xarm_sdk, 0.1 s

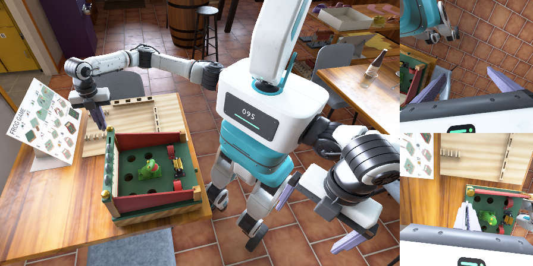R 460 -465 295, 0 -1 -100, -83 55 0, 6. L 319 304 418, 0 0 -100, 0 100 0, 128. Base. Camera 646 256 939, -50 -47 -73, -70 71 2
right.set_servo_cartesian([459.8, -464.6, 295.1, -179.9, -0.4, -123.5])
right.set_gripper_position(39)
left.set_servo_cartesian([319.2, 304.4, 418.0, 180.0, 0.0, 180.0])
left.set_gripper_position(850)
base.move(0.0, 0.0, 0.0)

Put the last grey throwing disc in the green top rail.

right.set_servo_cartesian([462.5, -440.5, 276.1, -180.1, 0.1, -122.5])
right.set_gripper_position(0)
left.set_servo_cartesian([319.1, 303.9, 418.7, 180.0, 0.0, 180.0])
